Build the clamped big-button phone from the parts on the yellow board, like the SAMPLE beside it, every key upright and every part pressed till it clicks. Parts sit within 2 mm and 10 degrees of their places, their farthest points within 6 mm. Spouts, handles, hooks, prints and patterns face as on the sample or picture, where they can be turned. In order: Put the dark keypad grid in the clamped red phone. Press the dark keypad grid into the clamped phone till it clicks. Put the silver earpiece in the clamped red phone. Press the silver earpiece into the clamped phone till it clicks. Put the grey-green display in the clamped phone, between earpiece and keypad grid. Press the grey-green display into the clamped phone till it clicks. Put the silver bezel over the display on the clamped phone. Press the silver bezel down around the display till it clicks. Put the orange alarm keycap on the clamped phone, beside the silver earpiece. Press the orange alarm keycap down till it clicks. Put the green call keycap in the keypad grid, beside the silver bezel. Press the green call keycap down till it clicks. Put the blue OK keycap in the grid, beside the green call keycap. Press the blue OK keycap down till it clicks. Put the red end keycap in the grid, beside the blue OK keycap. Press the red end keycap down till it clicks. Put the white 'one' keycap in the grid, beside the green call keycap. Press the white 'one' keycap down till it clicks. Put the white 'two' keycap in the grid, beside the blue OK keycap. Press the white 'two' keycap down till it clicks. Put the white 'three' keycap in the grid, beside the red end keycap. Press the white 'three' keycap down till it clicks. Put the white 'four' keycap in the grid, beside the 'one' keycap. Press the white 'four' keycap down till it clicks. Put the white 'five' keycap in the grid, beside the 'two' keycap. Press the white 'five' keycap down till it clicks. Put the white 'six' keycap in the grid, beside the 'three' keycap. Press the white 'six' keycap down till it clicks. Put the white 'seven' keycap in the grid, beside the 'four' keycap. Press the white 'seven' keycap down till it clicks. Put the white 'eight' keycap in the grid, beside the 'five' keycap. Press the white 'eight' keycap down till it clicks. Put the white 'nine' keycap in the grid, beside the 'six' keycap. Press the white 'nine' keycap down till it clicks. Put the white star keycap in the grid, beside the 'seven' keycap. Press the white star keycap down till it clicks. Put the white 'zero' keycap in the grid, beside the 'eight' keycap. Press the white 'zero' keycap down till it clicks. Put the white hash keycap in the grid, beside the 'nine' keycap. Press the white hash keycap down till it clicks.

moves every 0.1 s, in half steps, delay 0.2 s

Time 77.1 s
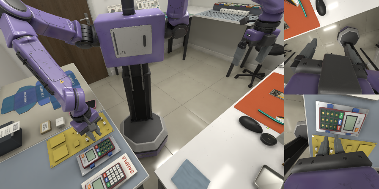C542 R441628329509599495452500412020e391516374 L609578378500600500401500489094e537490407

R463500583498404483500
R463500583499404485500
R462502581504404485500
R464502580504406485500
R466502575506410486500e451530542
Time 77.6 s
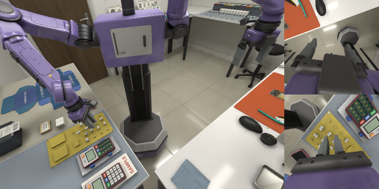C542 R433628345522598503515500401020e373521386 L609578378500600500401500489094e537491407

R468502567508420485500e465524533
R475512553509438487500
R481524538510454488500
R489530523507472492500
R493528512
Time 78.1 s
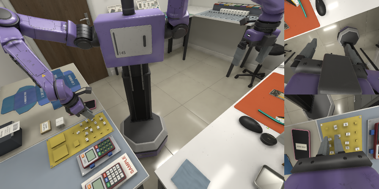C542 R428629358526595520562499422020e365527393 L609578378500600500401500489094e537491407

R498518505502494499500
R498508501
hold
hold
hold
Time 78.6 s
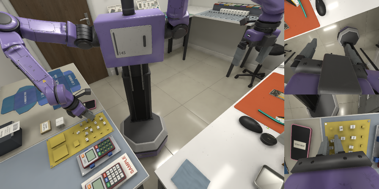C542 R427633359526594523567500426020e365529391 L609578378500600500401500489094e537490407

R500510500
R500518500
R500522500
R500520500
R500516500
R500510500
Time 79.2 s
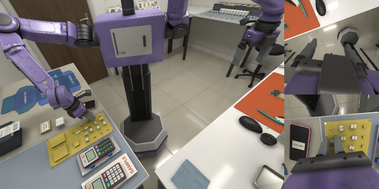C542 R427636359526594523567500426020e365530390 L609578378500600500401500489094e537491407

hold
R500502500
hold
R500500500500500500490
hold
hold
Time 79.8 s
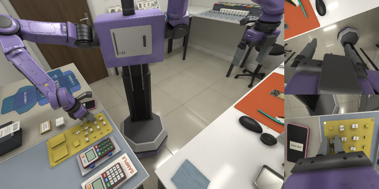C542 R427637359526594523567500426020e365531389 L609578378500600500401500489094e537491407

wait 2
R501500502500500500496
R501500502500500500504
hold
R500500500
hold
R500496500
R500480500
R501460497
R510448484
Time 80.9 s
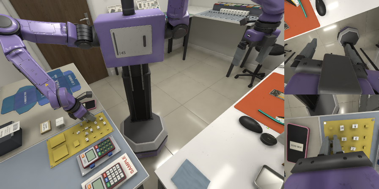C542 R427637359526594523567500426014e365530389 L609578378500600500401500489094e537491407

R521448465500502500500
R537460435500504500500
R552474410502506499500
R564488386500508500500e572496415
R572496375500510500500e584506407
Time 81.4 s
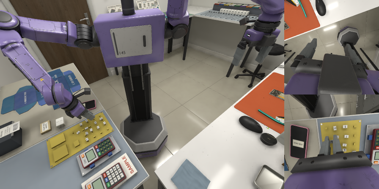C542 R431628351526594523566500425014e369527387 L609578378500600500401500489094e537491407

R578498368499510498500e591516408
R578500368499510498500e593524416
R575500376499510498500
R566500389497510499500
R553504414
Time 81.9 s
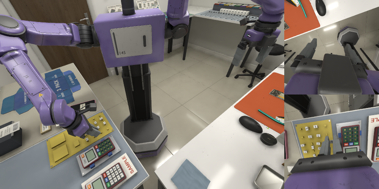C542 R446627326527593523561501421014e386530369 L609578378500600500401500489094e537490407

R538508437497506499500
R521514461
R512516479
R505514491
hold
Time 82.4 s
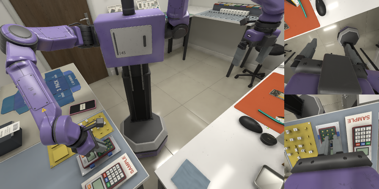C542 R453629313529594521558500419014e396536362 L609578378500600500401500489094e537490407

hold
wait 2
R498504501
R498506501
R498510501
R499512498
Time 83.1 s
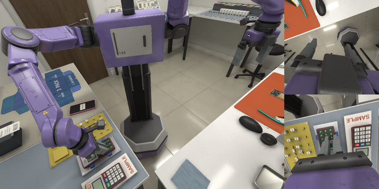C542 R454630313529594520558500419014e397536361 L609578378500600500401500489094e537490407

hold
R500506500
hold
hold
R500502500500500500510
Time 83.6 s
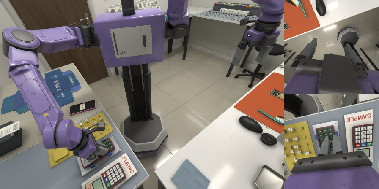C542 R454631313529594520558500419014e397537361 L609578378500600500401500489094e537490407

R500502500500500500507
hold
hold
R501496502493500508500
R501488502483500524500
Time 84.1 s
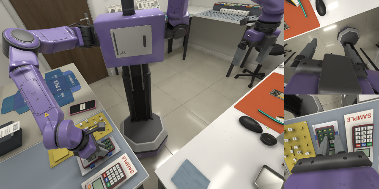C542 R454632313529594520558500419021e397537361 L609578378500600500401500489094e537490407

R493488504472500538500
R478492509466500548500e555416513
R472498511470500544500
R476500510481500529500
R487506504491500513500
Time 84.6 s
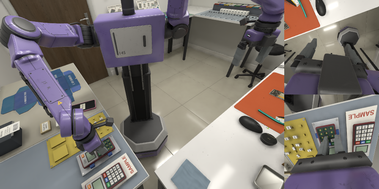C542 R451631314506600504558500419021e404526363 L609578378500600500401500489094e537490407

R494518501
R497530499
R500540500
R500542500
R498544501
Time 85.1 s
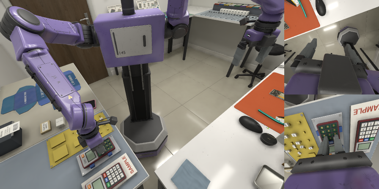C542 R450632314501600499558499418021e406524363 L609578378500600500401500489094e537490407

hold
R498542501
hold
hold
hold
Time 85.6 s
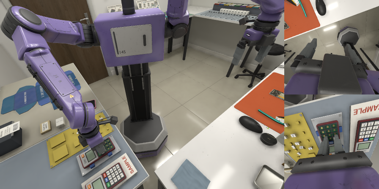C542 R450632314500600498558499419020e407525363 L609578379500600500401500489094e537490407

R498510501
R496484502504500500496
R481474512501496502500
R462470523496490506500
R432474547491484509500e465450537
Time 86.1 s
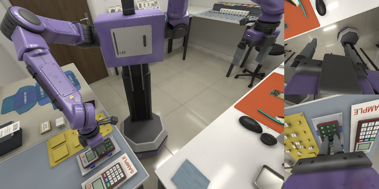C542 R449631314499600500558500419016e406523363 L609579377500600500401500489094e537491407

R406486562490478512500e452448548
R382494573490472512500e441446560
R371500577490468512500
R373502576490468512500
R386504572490472512500
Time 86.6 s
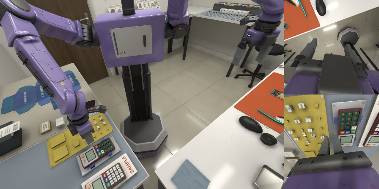C542 R431628326493599492570499429016e396513374 L609578378500600500401500489094e537490407

R411514559490478512500
R436526543489484510500
R461530526493490508500
R478528513
R489518505499498503500
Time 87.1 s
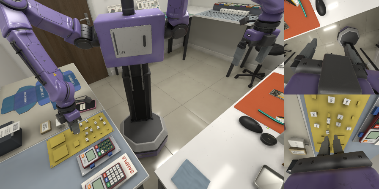C542 R413631337488598483580499440016e390508382 L609578378500600500401500489094e537490407

hold
hold
hold
hold
hold
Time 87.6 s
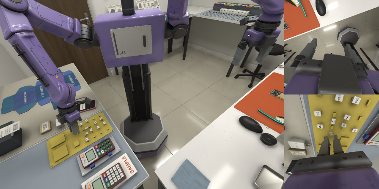C542 R412633337487598482581500441016e390508381 L609578378500600500401500489094e537490407

R500510500
R500518500e511508486
R500524500
R500522500
R500516500
R500510500
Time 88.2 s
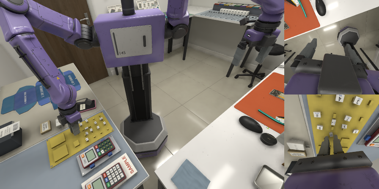C542 R412636337487598482581500441016e392510379 L609578378500600500401500489094e537491407

hold
hold
hold
R500500500500500500491
hold
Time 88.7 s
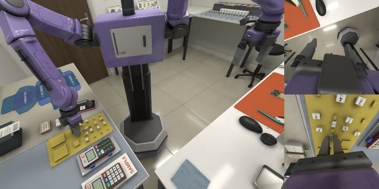C542 R412638337487598482581500441016e392511378 L609578378500600500401500489094e537491407

hold
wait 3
R500478500
R502458499500502500500
R509446496500512500500
R520448490500528500500
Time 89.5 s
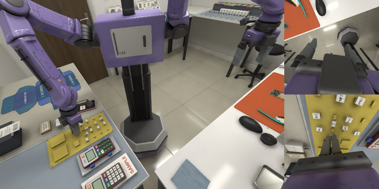C542 R412635337487598482581500441010e391509379 L609578378500600500401500489094e537491407

R536460482500552500500
R548472472500572500500
R559486466500588500500e553510458
R566494463500598500500e562518449
R570498461500604500500e564524448
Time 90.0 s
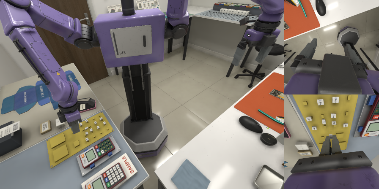C542 R418627333482598488555500417010e396507379 L609578378500600500401500489094e537491407

R572500460499606498500e560532450
R572500460499606498500e558534456
R570500461499606498500e556536459
R570500461500606500500
R571500463500606500500
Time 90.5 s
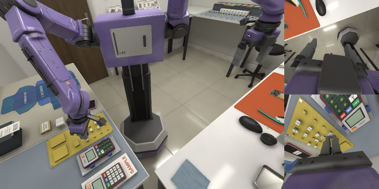C542 R432627325478598503485500401010e408513369 L609578378500600500401500489094e537490407

R567500465500598500500
R560500468499588498500
R546504475499568498500
R533510481499550498500
R520516490500530500500
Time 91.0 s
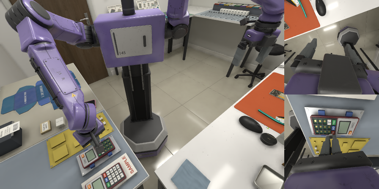C542 R445627318485598516427500431010e416521363 L609578378500600500401500489094e537490407

R510518493500516500500e514514493
R504514498
hold
R500502500
hold
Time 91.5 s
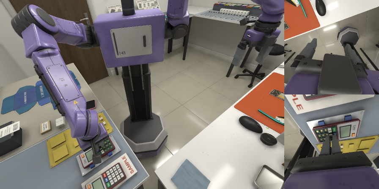C542 R448630317487598518419500442010e419524361 L609578378500600500401500489094e537491407

hold
R500504500
R502506499
R500510500
R500510500
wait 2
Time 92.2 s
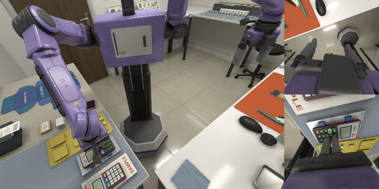C542 R448631317487598518419500442010e419524361 L609578378500600500401500489094e537491407

hold
hold
R500504500500500500506
hold
hold
hold
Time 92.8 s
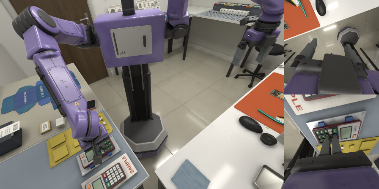C542 R448631317487598518419500442015e419524361 L609578378500600500401500489094e537491407

R496500497494500496500
R496494497486500489500
R504492498476500483500
R520494499472500478500
R528496502473500482500
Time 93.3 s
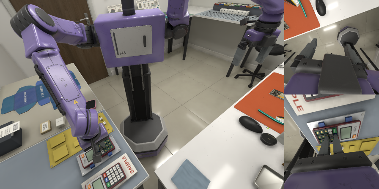C542 R448631317491599512419500442016e416522362 L609578378500600500401500489094e537491407

R523498502483500488500
R513504500
R506516499
R502530499499500498500
R500540500
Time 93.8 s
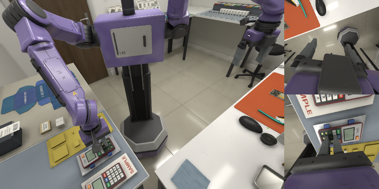C542 R452631317500600500419500442016e413519364 L609578378500600500401500489094e537491407

R498544501
hold
R497542499
hold
hold
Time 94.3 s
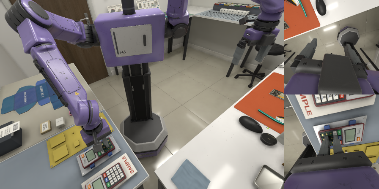C542 R452632317499600497418498442016e414520364 L609578379500600499401500489094e537490407

hold
hold
R497510499
R496484502505502497505e491486509
R493474508505514497500e489476514
R487470515504530498500e494468519
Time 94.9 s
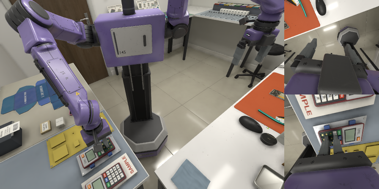C542 R452632317499600499418499442018e413520364 L609578378500600500401500489094e537491407

R484476535502554499500
R478486546500574500500
R474496555500592500500
R468502558502604499500e511456530
R468502562502610499500
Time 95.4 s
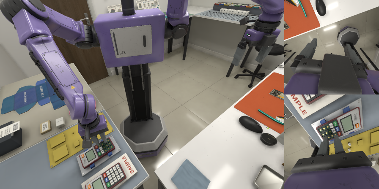C542 R449628323500600499403500476021e413513368 L609578378500600500401500489094e537490407

R467500565500612500500
R467498565500612500500
R467500565500612500500e511464532
R469500560500604500500e502472526
R471504554502594499500e500478522
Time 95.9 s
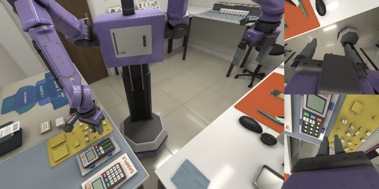C542 R442628336500600499413501550021e416504375 L609578378500600500401500489094e537490407

R477514540503574501500e504490509
R484526530503554501500e506504495
R491530518501532502500e506514486
R496528511500516500500e501516484
R498520505e499512489
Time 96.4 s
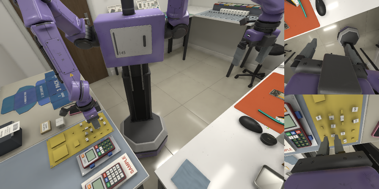C542 R438631344500600500448500585021e417502377 L609578378500600500401500489094e537490407

R499510503500502500500
hold
hold
hold
R502510499
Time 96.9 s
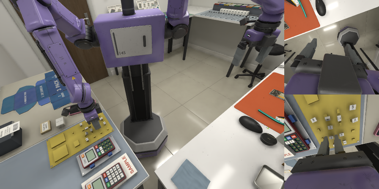C542 R437634345500600500451500587021e417504376 L609578378500600500401500489094e537491407

R500516500
R500520500
R500514500
R500508500
hold
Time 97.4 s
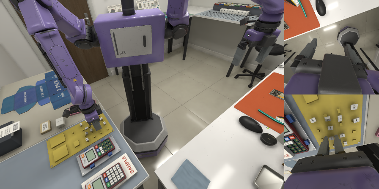C542 R438636344500600500450500587021e418505374 L609578378500600500401500489094e537491407

hold
R500500500500500500489
hold
hold
hold
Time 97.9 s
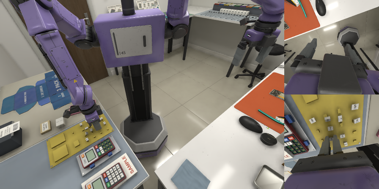C542 R438637344500600500450500587014e418505374 L609578378500600500401500489094e537491407

R500500500500500500496
R500500500500500500505
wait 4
R498486501
R501472497
R505458484500498500500
R514454464500496500500
R524460435500492500500
R531470409500490500500
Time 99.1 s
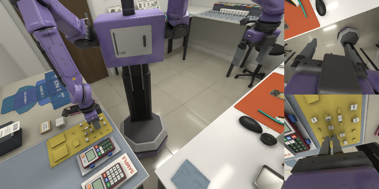C542 R438632343500600500450500587014e416503376 L609578378500600500401500489094e537491407

R535484396500488500500
R535494396500488500500
R529504414
R523510438499494498500
R515516462
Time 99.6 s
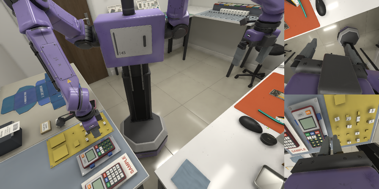C542 R444628325500600501444499583014e415510370 L609578378500600500401500489094e537491407

R508518480
R503514492
R501508497
hold
hold
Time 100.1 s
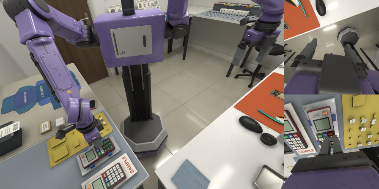C542 R447631319500600500442500582014e416514367 L609578378500600500401500489094e537491407

hold
R500504500
R500508500
R500510500e512502496
R500510500e512502496
R500508500e508502498
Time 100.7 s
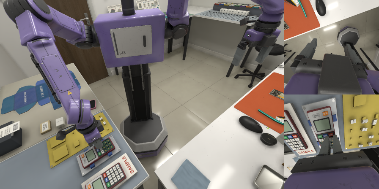C542 R447632319500600500442500582014e416515367 L609578378500600500401500489094e537490407

hold
hold
hold
hold
R499500498
hold
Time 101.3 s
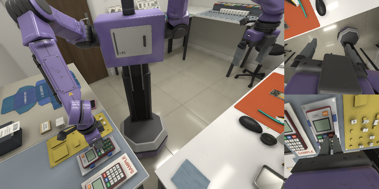C542 R447632319500600500442500582014e418515366 L609578378500600500401500489094e537491407

hold
hold
R500500500
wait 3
R500500500500500500510
R500500500500500500506
hold
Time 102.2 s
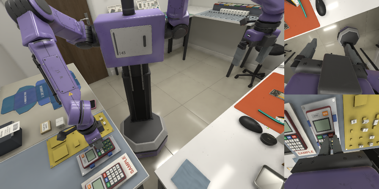C542 R447632319500600500442500582024e417515366 L609578378500600500401500489094e537491407

R500496500
R499490503
R494488510
R486492520
R484504521
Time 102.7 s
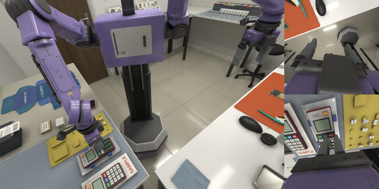C542 R446631319500600500442500582020e417514367 L609578378500600500401500489094e537491407

R489518514
R495534507
R499544503
R501544502
hold
